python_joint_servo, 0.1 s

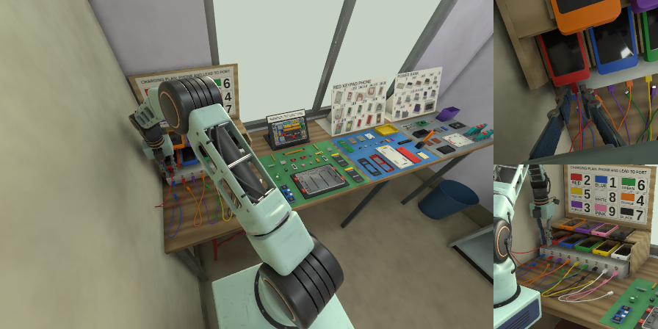R joints -20 52 11 72 -14 52 34, 607 267 95, 9 0 -100, 0 -100 0, 21. Torso joints 372. Base. Camera -5 110 707, 64 -22 -74, -32 -95 0
arm.servo_j([-0.341, 0.916, 0.188, 1.257, -0.236, 0.911, 0.589])
arm.gripper.move(0.021)
torso.move(0.372)
base.move(0.000, 0.000, 0.000)

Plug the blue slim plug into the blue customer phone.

arm.servo_j([-0.341, 0.907, 0.189, 1.256, -0.234, 0.921, 0.587])
arm.gripper.move(0.018)
